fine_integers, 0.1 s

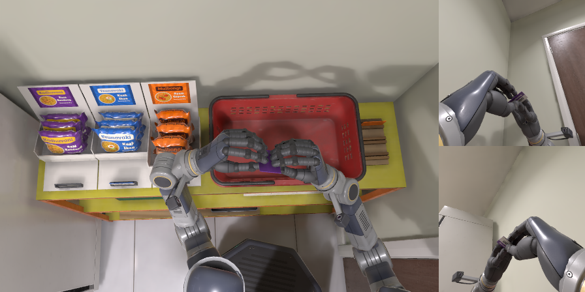R 360 136 1220, -20 96 20, 42 -10 90, 0, tips 15 40 124, 21 54 125, 4 52 125, -12 49 121, -28 50 110. L 357 170 1226, 5 -100 -4, -42 1 -91, 11, tips 15 -33 124, 21 -59 126, 4 -60 125, -13 -60 122, -27 -63 109. Base. Camera 149 215 2061, 26 5 -96, 21 -98 0
36020,13565,121995,-1727,-17233,-20329,0,1527,4025,12380,2074,5387,12526,405,5178,12477,-1226,4859,12133,-2810,5034,10953,35682,17034,122639,5003,-20356,19806,1100,1505,-3341,12428,2121,-5931,12592,442,-5951,12523,-1296,-6001,12204,-2750,-6295,10898,0,0,0

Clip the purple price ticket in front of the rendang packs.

36023,13578,121992,-1728,-17232,-20328,3,1594,4902,12106,2035,4806,12319,414,5047,12407,-1201,4737,12077,-2717,5073,10950,35694,17087,122661,5004,-20354,19805,333,1505,-3741,12428,2121,-5231,12492,442,-5451,12523,-1296,-5401,12204,-2750,-5895,10898,4,-6,0
